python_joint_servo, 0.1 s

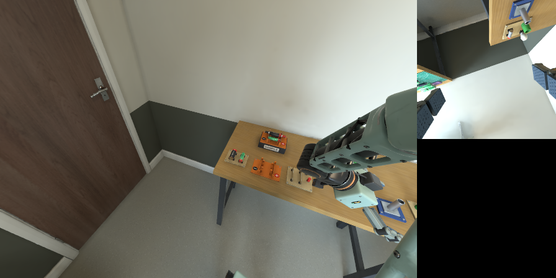R joints -18 14 -1 134 -74 64 -29, 427 -136 254, 27 -83 -49, 96 25 11, 138. Torso joints 336. Base. Camera -9 179 699, 63 39 -67, 53 -85 0
arm.servo_j([-0.311, 0.252, -0.023, 2.336, -1.296, 1.124, -0.501])
arm.gripper.move(0.138)
torso.move(0.336)
base.move(0.000, 0.000, 0.000)

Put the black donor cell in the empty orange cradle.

arm.servo_j([-0.320, 0.261, -0.013, 2.313, -1.262, 1.134, -0.498])
arm.gripper.move(0.098)
